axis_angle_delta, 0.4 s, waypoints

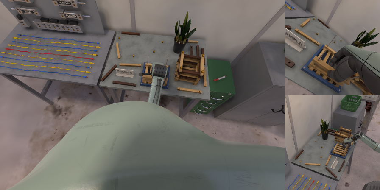R 591 -194 100, 0 0 -100, 95 -32 0, 12, tips 20 39 148, 30 71 150, 9 71 150, -14 51 67. Base. Camera 91 -12 878, 43 -8 -90, -19 -98 0

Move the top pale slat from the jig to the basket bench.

position: 0.0 0.0 9.3; rotation: 0.66 0.44 -0.60 0.2; gripper: 0.0; thumb: 0.3 2.5 -0.9; index: -0.2 -1.1 -0.5; middle: -0.1 -1.2 -0.6; ring: 0.0 0.0 0.0
